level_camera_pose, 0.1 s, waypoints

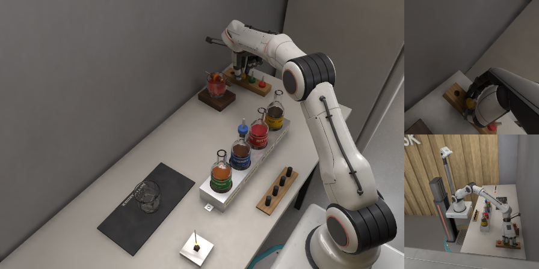R 143 866 1122, 0 100 0, 46 0 89, 34, tips 21 39 177, 33 94 178, 9 94 178, -14 57 94, -30 56 85. Base. Camera 916, -2 74 67, 100 3 0
R536716531500600500546500589034t500500500i500500500m500500500r500500500l500500500 B500500500

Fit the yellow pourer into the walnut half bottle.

R536716531500600500546500589035i501499500r500500499l500500499
